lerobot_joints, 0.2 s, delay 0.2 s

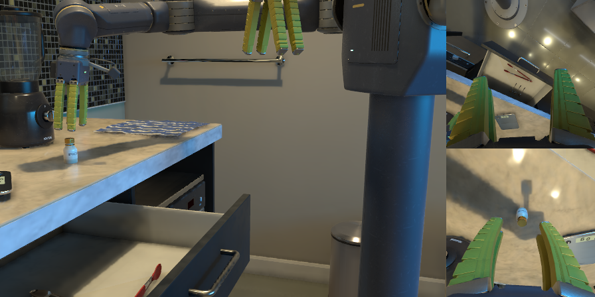R joints 89 27 -96 66 -123 97 -151, 759 -236 309, 10 -3 -99, 34 94 0, 68. L joints 96 36 -76 128 -120 126 -131, 425 137 473, 0 0 -100, 0 100 0, 110. Camera 821 929 474, -35 -92 -19, -93 36 0
{"right_j1.pos": 88.8, "right_j2.pos": 27.5, "right_j3.pos": -95.8, "right_j4.pos": 65.7, "right_j5.pos": -122.8, "right_j6.pos": 96.8, "right_j7.pos": -150.6, "right_grip.pos": 61, "left_j1.pos": 95.5, "left_j2.pos": 36.2, "left_j3.pos": -75.7, "left_j4.pos": 127.7, "left_j5.pos": -120.0, "left_j6.pos": 126.0, "left_j7.pos": -131.0, "left_grip.pos": 100}

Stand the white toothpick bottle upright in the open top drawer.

{"right_j1.pos": 86.3, "right_j2.pos": 26.9, "right_j3.pos": -94.5, "right_j4.pos": 64.5, "right_j5.pos": -124.6, "right_j6.pos": 95.4, "right_j7.pos": -150.3, "right_grip.pos": 52, "left_j1.pos": 95.5, "left_j2.pos": 36.2, "left_j3.pos": -75.7, "left_j4.pos": 127.7, "left_j5.pos": -120.0, "left_j6.pos": 126.0, "left_j7.pos": -131.0, "left_grip.pos": 100}
